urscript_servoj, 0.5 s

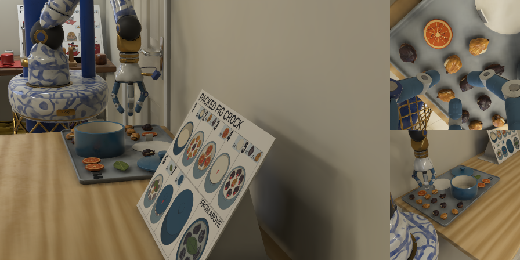R joints -62 29 -34 118 25 40 78, 390 219 889, 0 0 -100, 42 -91 0, 38, tips 0 -30 147, 22 13 146, -22 13 146. Torso joints 527. Base. Camera 2337 -142 1341, -93 27 -25, 28 96 1
servoj([-1.0849, 0.5024, -0.5953, 2.0673, 0.4301, 0.6961, 1.3528])
rq_move(186)
set_thumb([0.000, -0.030, 0.147])
set_index([0.022, 0.013, 0.146])
set_middle([-0.022, 0.013, 0.146])
set_torso([0.527])
set_base([0.000, 0.000, 0.0000])

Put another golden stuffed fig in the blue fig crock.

servoj([-1.0732, 0.5253, -0.5790, 2.0710, 0.4524, 0.6774, 1.3499])
rq_move(187)
set_thumb([0.000, -0.027, 0.147])
set_index([0.023, 0.013, 0.147])
set_middle([-0.024, 0.013, 0.146])
